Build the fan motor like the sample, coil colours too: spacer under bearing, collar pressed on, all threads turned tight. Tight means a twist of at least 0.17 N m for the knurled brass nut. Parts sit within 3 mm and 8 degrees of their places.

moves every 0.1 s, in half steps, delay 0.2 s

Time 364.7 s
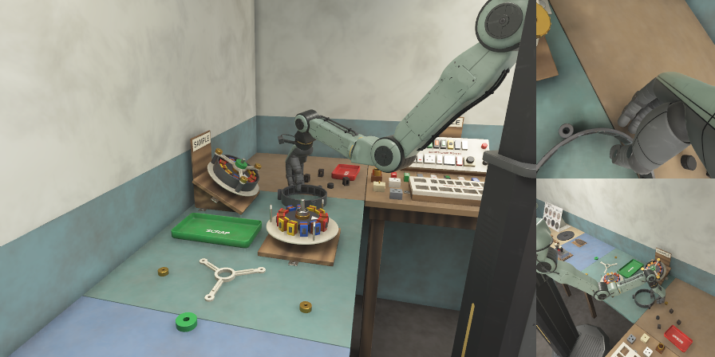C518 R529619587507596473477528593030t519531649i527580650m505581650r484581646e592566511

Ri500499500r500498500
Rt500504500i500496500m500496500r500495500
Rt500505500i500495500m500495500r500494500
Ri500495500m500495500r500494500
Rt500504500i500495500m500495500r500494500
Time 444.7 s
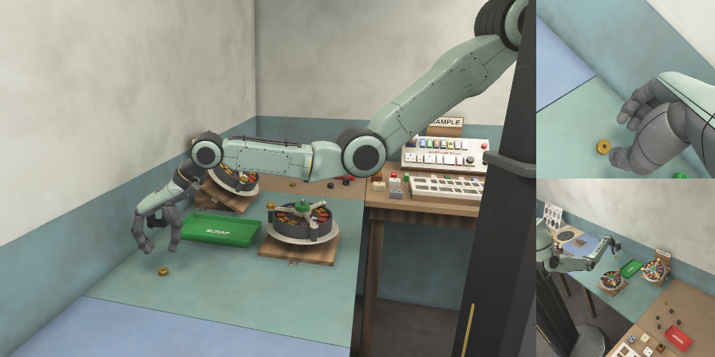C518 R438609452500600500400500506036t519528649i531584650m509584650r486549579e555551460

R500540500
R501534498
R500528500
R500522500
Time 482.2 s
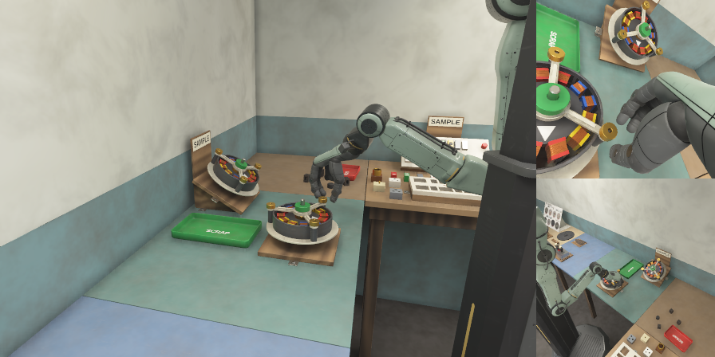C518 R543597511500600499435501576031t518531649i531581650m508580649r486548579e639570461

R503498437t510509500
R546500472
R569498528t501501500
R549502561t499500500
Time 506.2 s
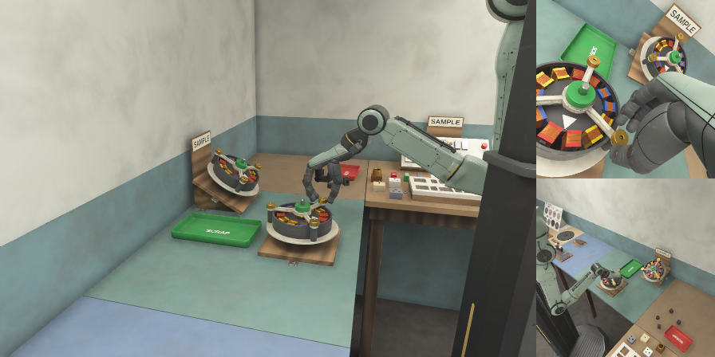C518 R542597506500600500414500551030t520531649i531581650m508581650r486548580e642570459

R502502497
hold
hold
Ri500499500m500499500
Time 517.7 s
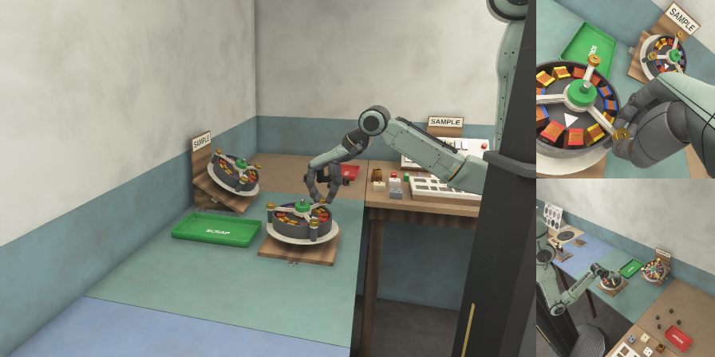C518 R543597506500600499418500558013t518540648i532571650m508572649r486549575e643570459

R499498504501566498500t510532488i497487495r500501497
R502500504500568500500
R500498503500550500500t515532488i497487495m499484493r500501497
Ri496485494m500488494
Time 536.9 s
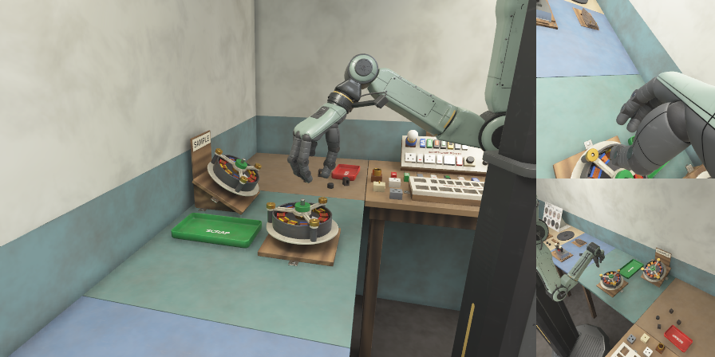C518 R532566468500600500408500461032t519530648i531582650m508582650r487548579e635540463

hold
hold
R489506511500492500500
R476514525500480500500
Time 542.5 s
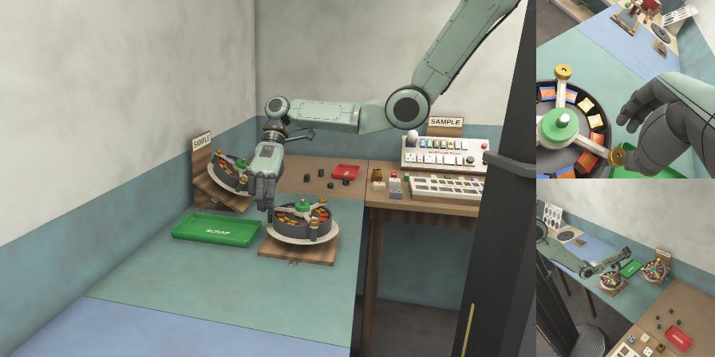C518 R507595492498600501467500406028t505534647i530580650m508581650r487548580e590530484

R503504558t505499501
R457500543t498499500
R423500534m498491498
R423502509t497500500m495484496
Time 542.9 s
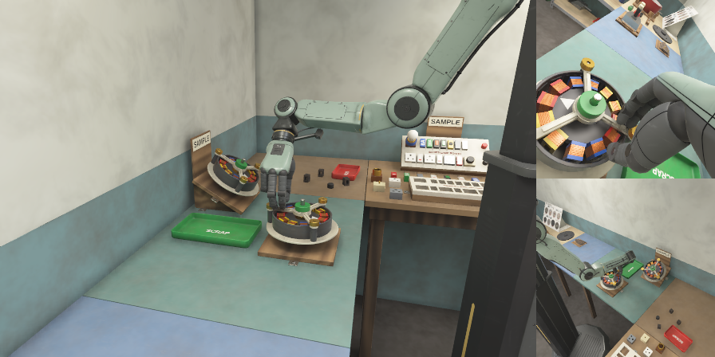C518 R511596500501600498467499405037t523532649i531582650m513594653r487548580e588528490

R441502475i498500500m496479495
R439500451t499500500m499482495
R472502438i497496499m500498500
R523498447i499499500m501505502
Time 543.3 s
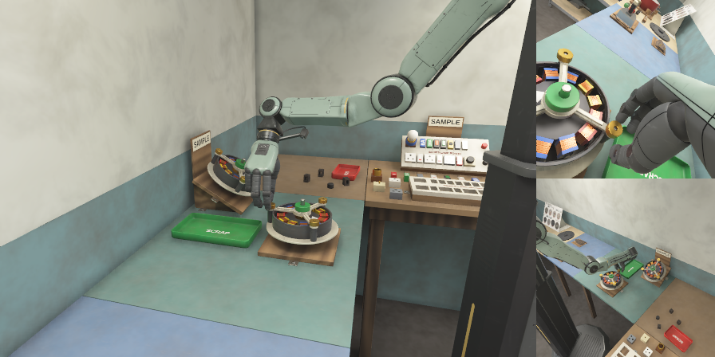C518 R499597496501600500467500406028t520532649i531581650m507575648r487548580e580523489

R567494465
R574498502i501501500
R560506536t518500502
R549510558t528496505
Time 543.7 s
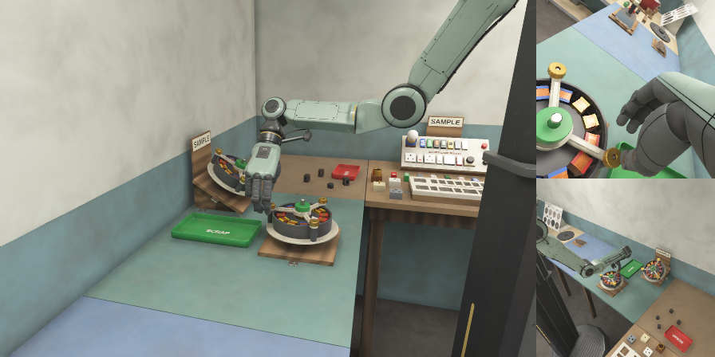C518 R505595490498600501467500406025t497536644i530580650m508580650r487548580e589530484

R544508564t528494505
R499504554t508497501
R446500541t497499500
R421500528t494500500i499497500m497488497
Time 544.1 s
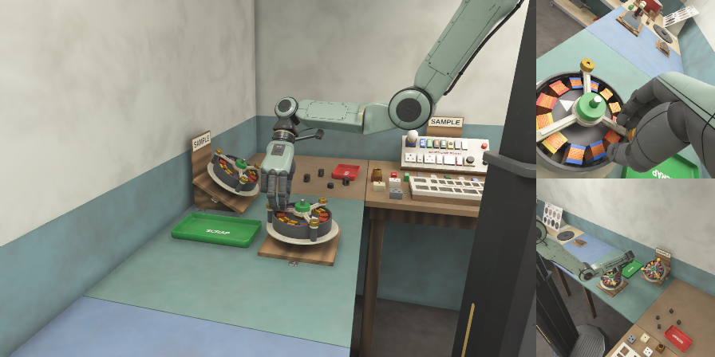C518 R512596500500600499467499406036t526531649i531583650m511590652r487548580e590529488

R442502493t495500500m496480495
R473498469505500504500i497495499m498481494
R505500471502486501500i496491498m499495498
R521498483499470502500i499496499m500503501
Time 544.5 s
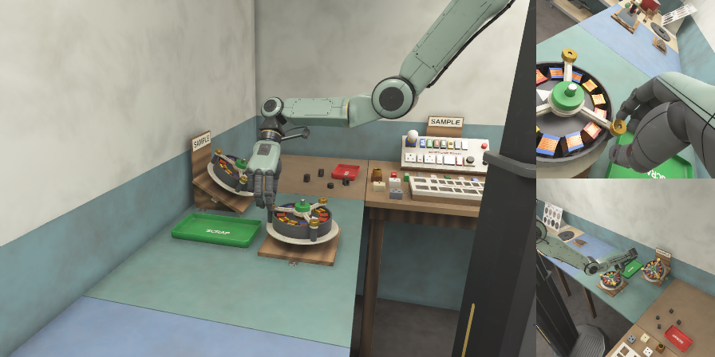C518 R502597498501600500468500405029t520531649i531582650m508577648r487548580e583525490

R514498491499458502500i499500500
R501500498500458500500i501501501m500504502
R496500502500476500500m500502501
R497500500i501501500
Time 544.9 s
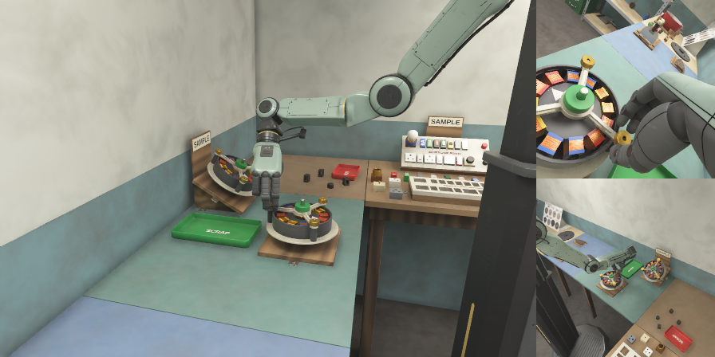C518 R505597496500600500495500400029t520531649i530580650m508580649r487548580e577521491

hold
hold
hold
hold
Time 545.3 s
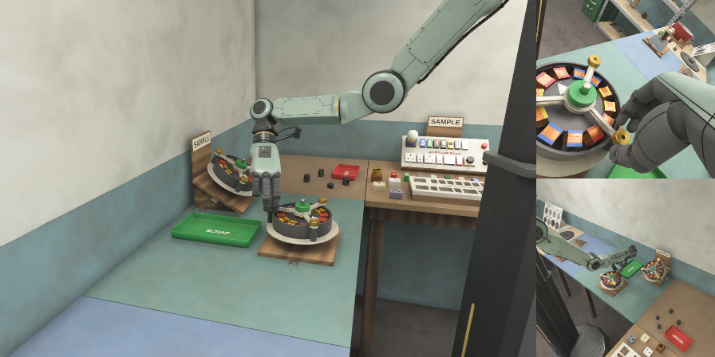C518 R505597496500600500498500400030t520531649i531581650m508581650r487548580e576521491

R496502502
R497502500
R500500500
hold
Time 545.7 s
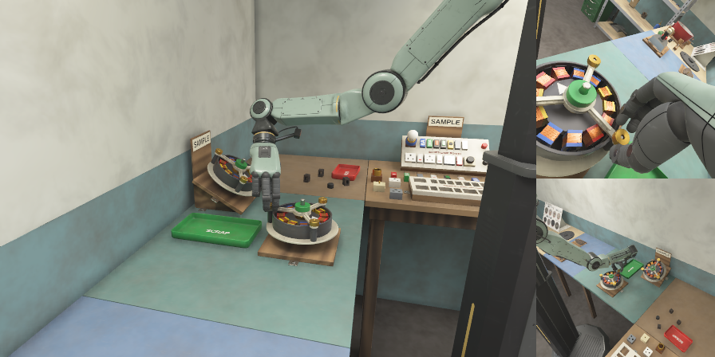C518 R504597496500600500498500400030t520531649i531581650m508581650r487548580e576520491

hold
Rt500502500m500499500
Rt500506500i500496500m500496500
Rt500506500i500495500m500495500
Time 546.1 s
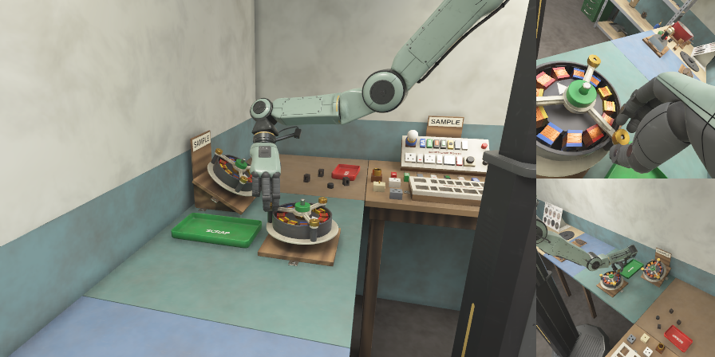C518 R505597496500600500498500400030t520532649i531581650m508581650r487548580e576520491

Rt500506500i500495500m500495500
Rt500500499i500495500m500495500
Rt500500499i500495500m500495500
Ri500495500m500495500
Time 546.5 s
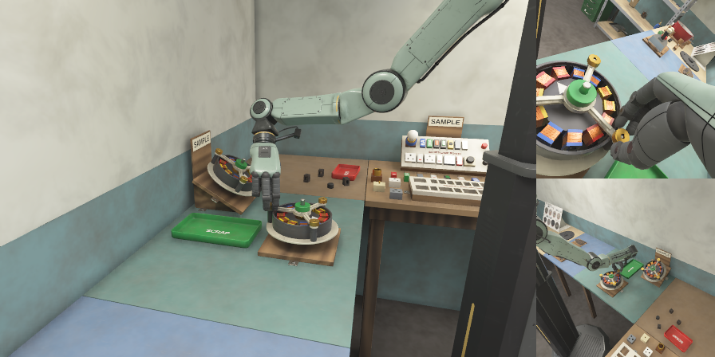C518 R505597496500600500498500400020t519535649i531575650m508575650r487548580e576520491

Ri500497500m500495500
Ri499500500m500497500
Rt501510498i499496499m500497498r500500499
Rt502521494i498490496m500492495r500500497
Rt502523493i498489496m499491495r500500496
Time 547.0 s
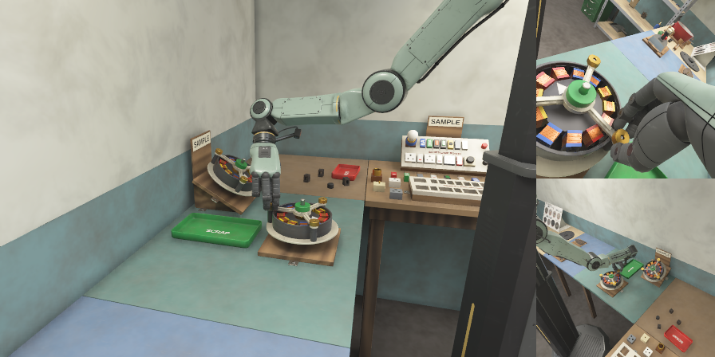C518 R505597496500600500498500400017t519535649i531572650m508570650r487548580e576520491

Ri498489496m499490495r500500496
R500498500500524500500m499490496r500500497
R500498500500556500500t503524492i498488496m500489495r500500497
R500498500500576500500t504526491i497487495m500488494r500500497
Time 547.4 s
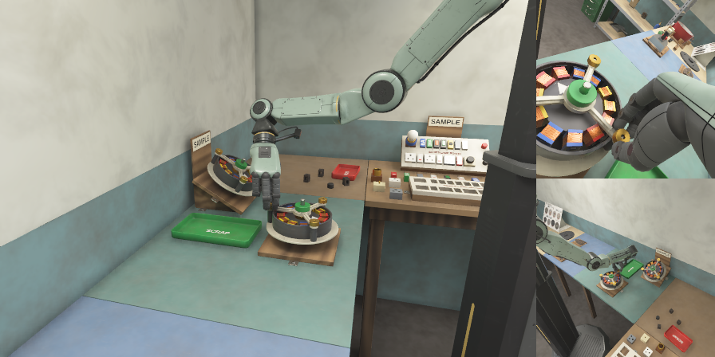C518 R505597496500600500491500400014t518537648i531571650m508570649r487548575e578522490

R500500500502584501500t507529490i497486495m499486493r500501497
R501498498502572501500t510530489m498484492r500501497
R503498500500540500500m499486493r500501497
Rt513529489r500501497
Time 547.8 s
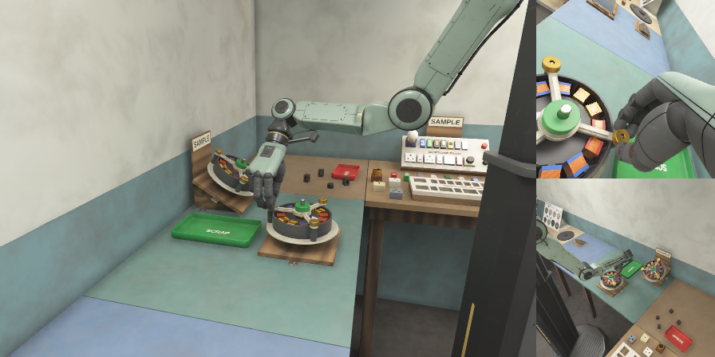C518 R505597496500600500438500421012t512538648i531569649m508570649r487549571e595532483

hold
hold
Rt511529490m498484493r499502499
hold
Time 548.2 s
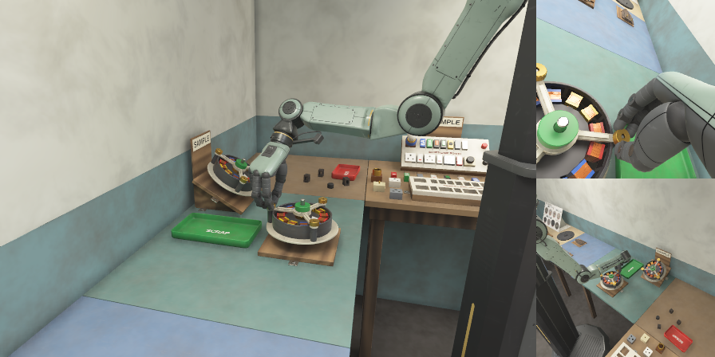C518 R505597496500600500434500425012t515538648i531569650m509571650r487550568e596533483

hold
R501498498t512529490i497487495
hold
hold
Rt506518495i498492497m500490496
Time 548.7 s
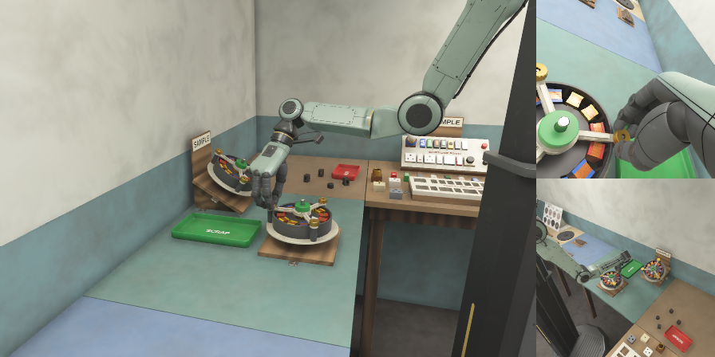C518 R505597496500600500435500424012t517538648i531569650m507570650r486552567e597533483

Rt500503499i499499499m500498499
Rt499500500i500501500m500501500
Rt500500499
Rt501500500i500501500m500501500
Rt501500500i500501500
Rt501497500i500504500m500504500
Rt502493500i500511500m500509499r500498505
Rt502493500i499510500m501510499r500499506
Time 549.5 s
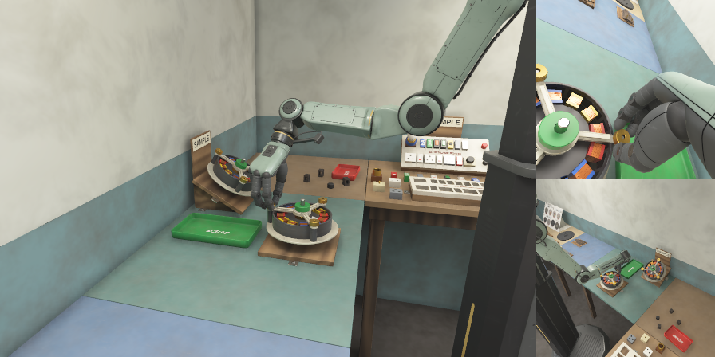C518 R505597496500600500434500425018t516535648i532571650m507573650r486552567e597533482

Rt502497500i499506500m501505499r501499506
Rt501501500m501501500r501499506
Rr500498505
Rr500498505
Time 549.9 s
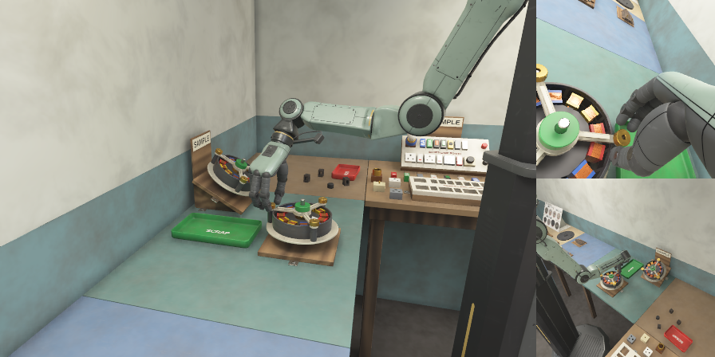C518 R505597496500600500434500425034t519529648i531581650m508582649r486551574e597533482

Rm500499500
R500500500500496500500
R500500500500482500500
R500500500500464500500
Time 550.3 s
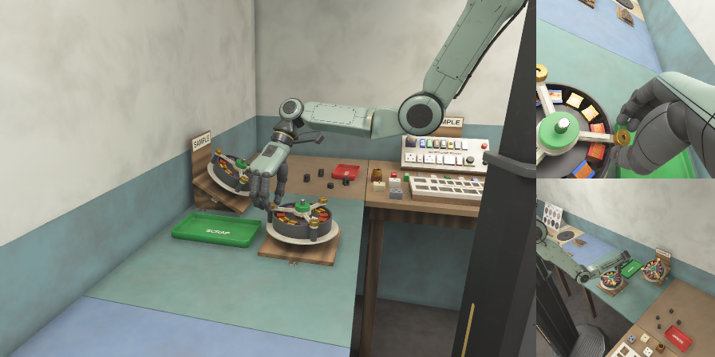C518 R505597496500600500435500424032t519531648i531581650m508581649r487548580e596533483

R500500500500444500500
R500500500500430500500
R500498500500426500500
R500498500500438500500
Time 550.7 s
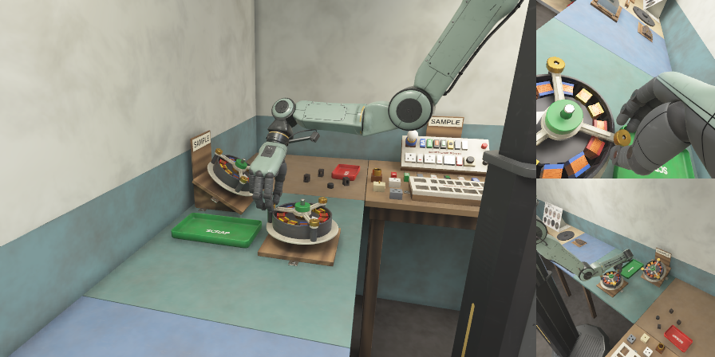C518 R505597496500600500463500407031t519531648i531581650m508581649r487548580e585527488

R500498500498468499500
hold
hold
hold
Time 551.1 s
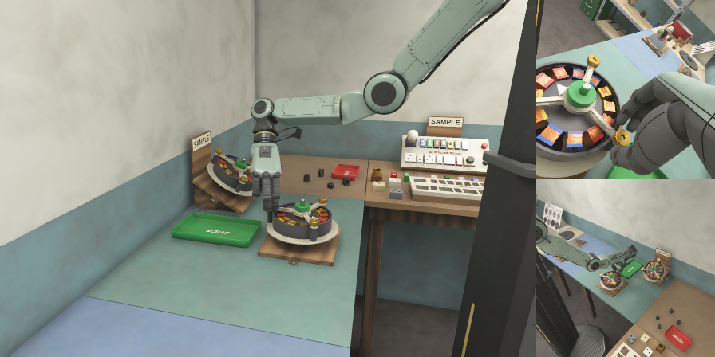C518 R505597496500600499498499400031t519531648i531581650m508581649r487548580e576521491

Rt501502500i500498500m500498500
Rt501504500i500496500m500496500
Rm500496500
Rt500504500i500496500m500496500
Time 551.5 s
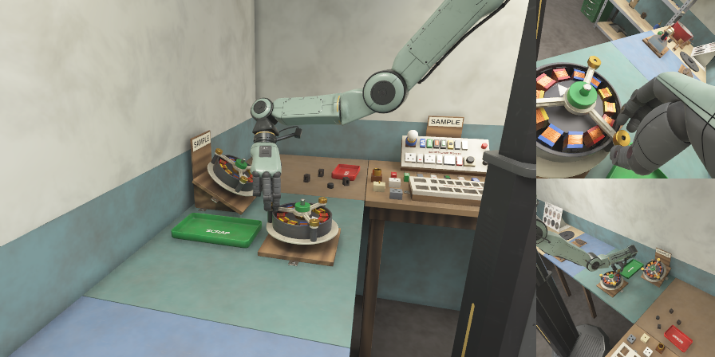C518 R505597496500600499498499400029t519532648i531580650m508580649r487548580e576521491

Rt500499500i500496500m500496500
Rt500498500i500496500m500496500
R498500499500498500500i500496500m500496500
Ri500496500m500496500
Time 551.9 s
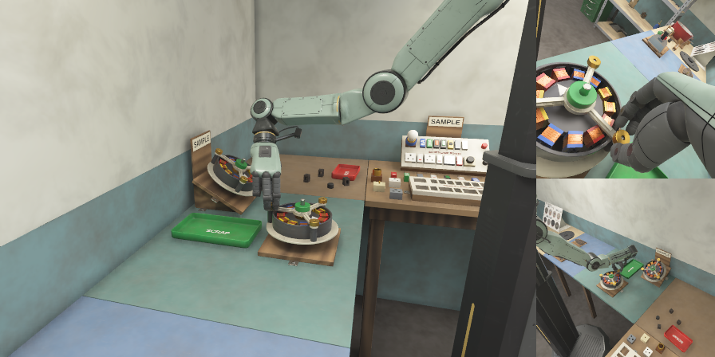C518 R505597496500600499498499400022t519533649i531575650m508575650r487548580e576521491

Ri500496500m500496500
Ri500495500m500495500
Rt500503500i500499500m500499500
R502500501t501514497i499495498m499496497r500500498
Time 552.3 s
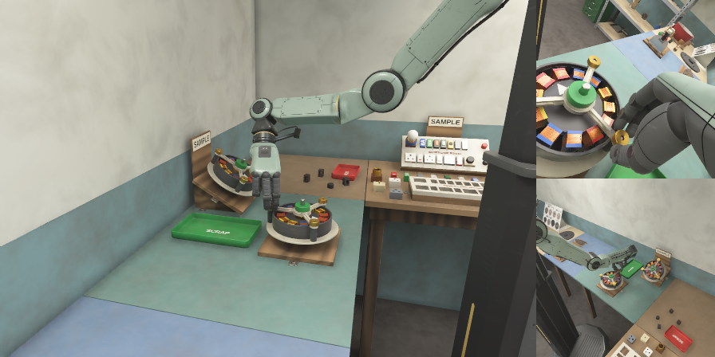C518 R505597496500600499498499400020t519532649i531571650m508570650r487548580e576520491

Rt502524493i498491496m499491495r500500496
Rt502524493i498490496m499490495
R500498500500514500500t503520495r500500496
R500498500502546501500t503522493i498489496m499488495r500500497
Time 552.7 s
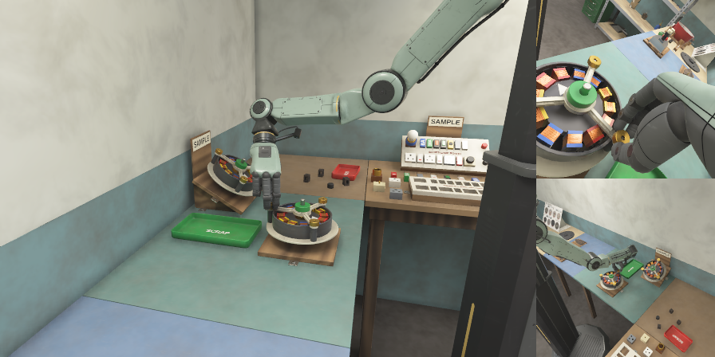C518 R505597496500600499498499400014t519536648i531569649m508570649r487548576e576520491

R500500500502574501500t504525492i498487495m499486494r500500497
R500500500500584500500t506528490i497486495m499485493r500501497
R500500500500580500500t509528490m500484492r500501497
R500500500500550500500i497488495r500501497
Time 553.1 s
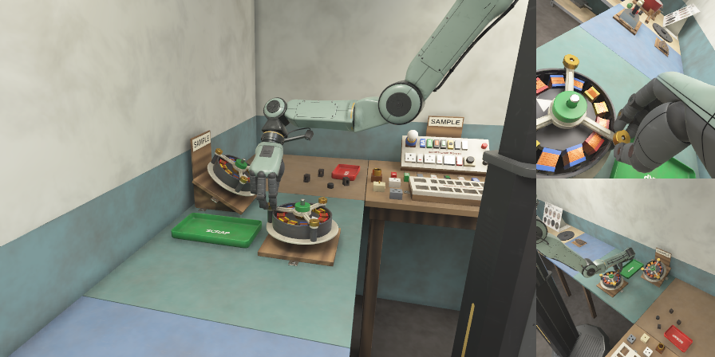C518 R505597496500600500453500412013t514536648i531567649m507571650r487549572e590530486

R500498500500518503500m500483492r500501497
hold
R502500501500500500500
Rt510527490m497482491r500502499
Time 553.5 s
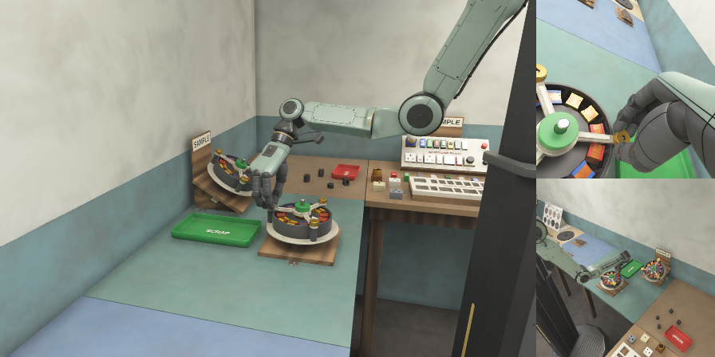C518 R505597496500600500434499425013t515537648i531566649m510571650r487550568e597533482

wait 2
R500498500
Rt506514496i498494498m500491496
Rt499500500i500499500m501500500
Rt500499500i500501500m500501500
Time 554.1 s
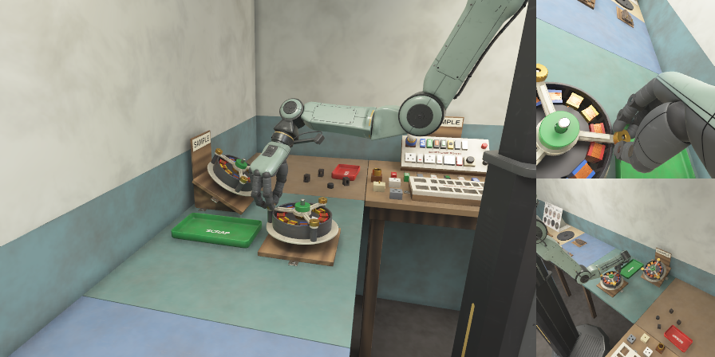C518 R505597496500600500434500424012t516538647i532567649m507570650r487552568e597533482

hold
Rt501500500i500501500m500500499
Rt501499500m500501500
Rt501496500i500505500m500505500r500499501
Rt502493500i500512499m501510499r500498505
Rt503495501i499513500m501508500r500499506
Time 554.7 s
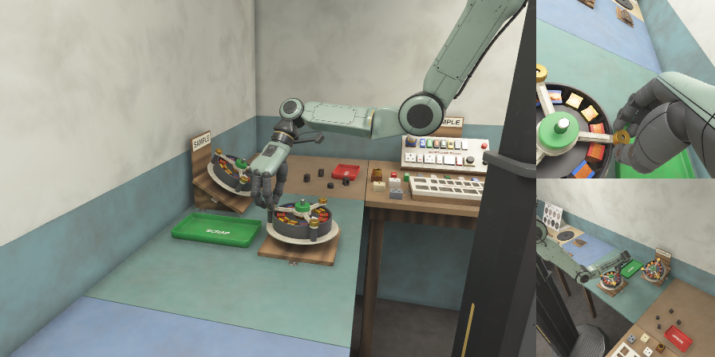C518 R505596496500600500434500425018t516535648i532569650m507573650r487552568e597533482

Rt502499501i499507501m501504500r500499506
Rt502502501r500499506
Rm500499500r500498505
R500500500500492500500r500499504
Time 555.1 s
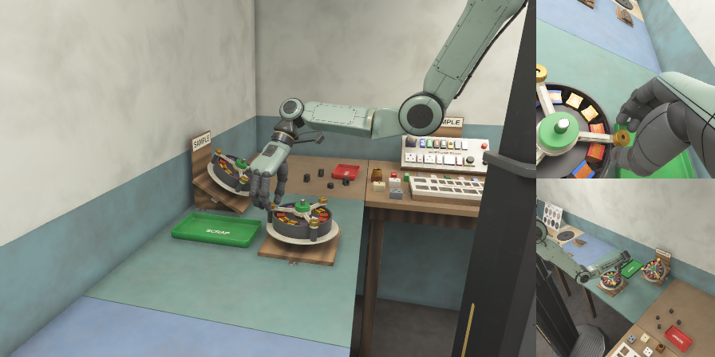C518 R505596496500600500434500425033t518530649i531582650m508582650r487550575e597533482

R500500500500478500500
R499498502500462500500
R500500503500448500500
R483500489500456500500
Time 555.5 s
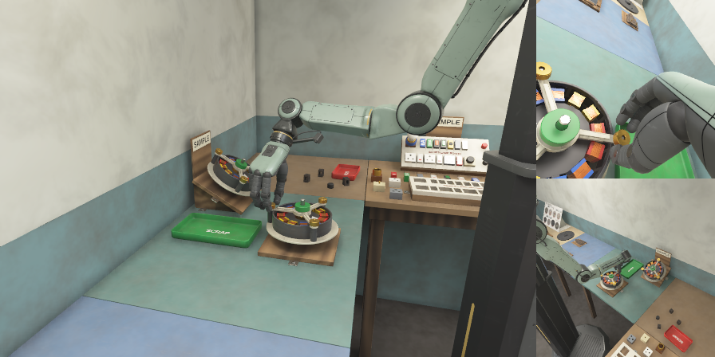C518 R505596496500600500443500418030t519531649i531581650m508581650r487549579e592531485

R456498466501478498500
R473498457
R530498460t501507499
R567500481t505509499
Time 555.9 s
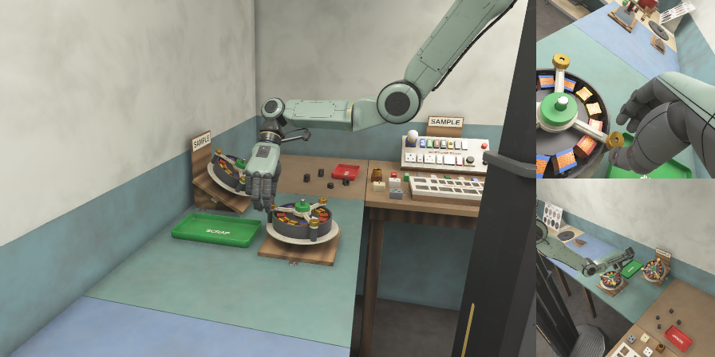C518 R499596492500600501466501406037t517524650i531581650m508581650r487549579e582526486

R566502515t514512499
R556508545t523512500
R538514562t518506500
R504504561t503499501
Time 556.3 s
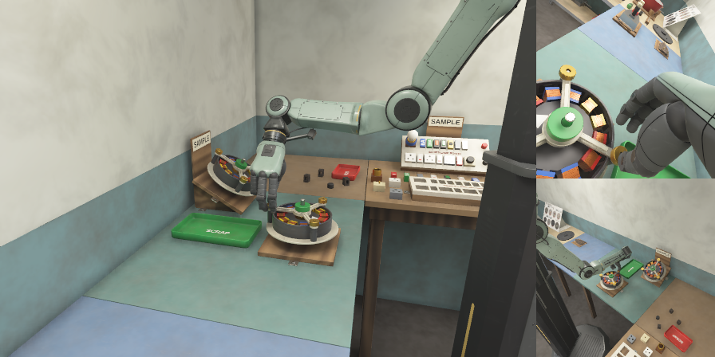C518 R509595493499600502467501406029t515533648i531581650m508581650r487549579e592531485

R460500545498502499500t497496501
R425500536t495496501m499493498
R417500510i499498499m496489497
R433504476i499499500m494479495
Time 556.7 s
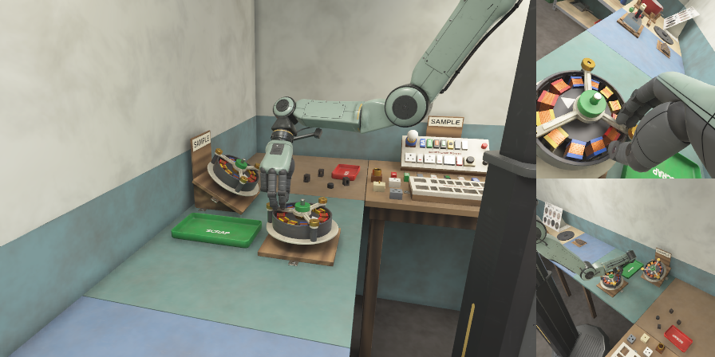C518 R511596501502600497469498405034t522533648i531582650m515591652r487549579e584525492

R452508454i496494499m497487496
R480504437m499499500
R524496443i500499500m500504502
R565496461
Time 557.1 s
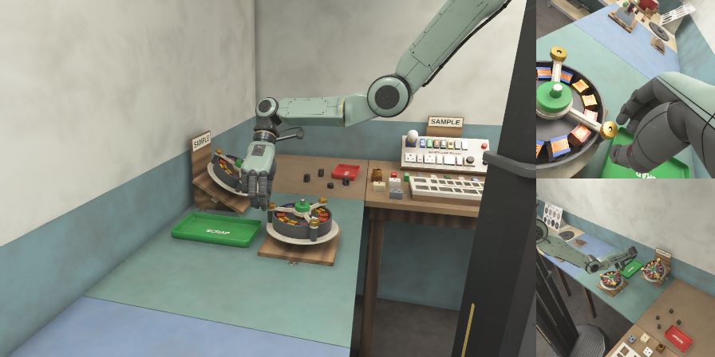C518 R498597495501600499467500406027t520532649i530580650m507576648r487549579e580524488

R572500495i500501500
R559508535t519499502
R551508559t526496504
R551508565t529493505
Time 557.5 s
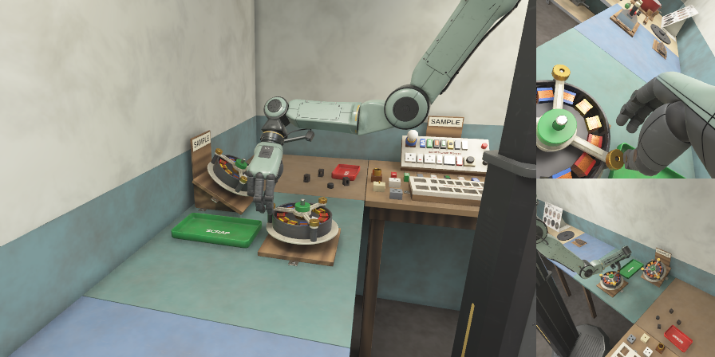C518 R505595490498600501467500405024t497537644i530580650m508581650r487549579e590530485

R509508554
R450500542t499499500m500495498
R417500530t494500500i500498500m498490497
R413500502m494488497
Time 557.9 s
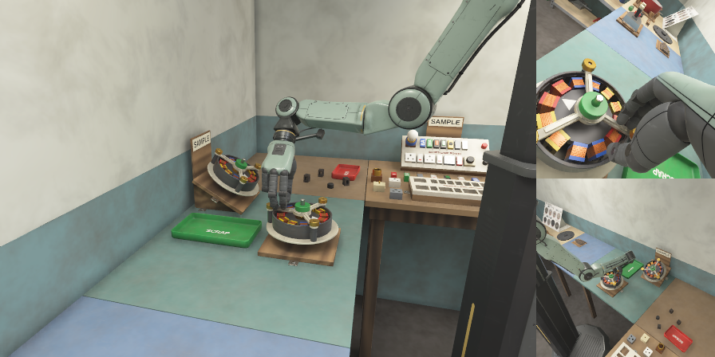C518 R512596500501600498467498405036t526531649i531582650m511590652r487549579e587527490

R440504469t497500500m495480495
R465504448i496491499m499494498
R493498437i499498500m500501501
R537494448m501504501
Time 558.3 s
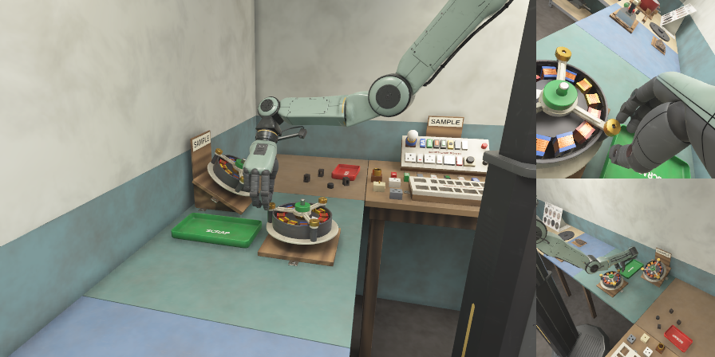C518 R498597497501600499467500406029t520531649i531581650m508577649r487549579e580524489

R569496472i501501500
R568502507t512504500
R556510543t521502502
R549510561t525500503
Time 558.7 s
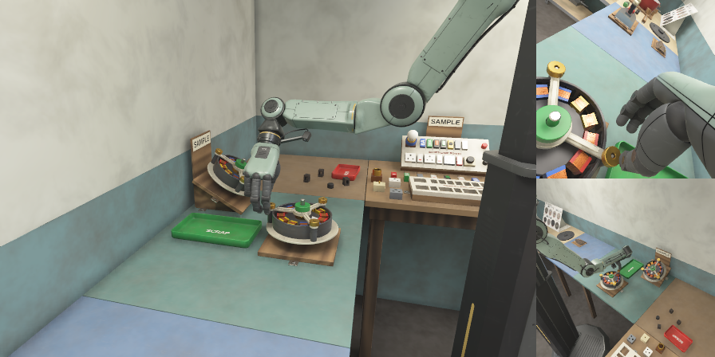C518 R504595489498600501467500406029t498533645i531580650m508580649r487549579e590530484

R540512563t525496503
R485500552t504498501
R435500539t497498500m499495499
R420500519t493499500i499498500m497489498
